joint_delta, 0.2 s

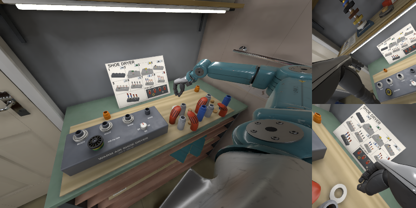R joints 67 96 -65 103 82 -47 15, 459 -529 114, 0 0 -100, 100 -7 0, 3, tips 16 37 124, 21 55 125, 5 55 125. L joints 155 -13 -76 42 -84 110 -121, 402 -79 548, 0 0 -100, -100 0 0, 96, tips 15 12 123, 21 -106 124, 4 -106 125. Torso joints 279. Base. Camera 143 -57 493, 57 -51 -64, -67 -74 0

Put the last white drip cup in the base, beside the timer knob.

R495502493487557519407531t499483500i500519501m500519500
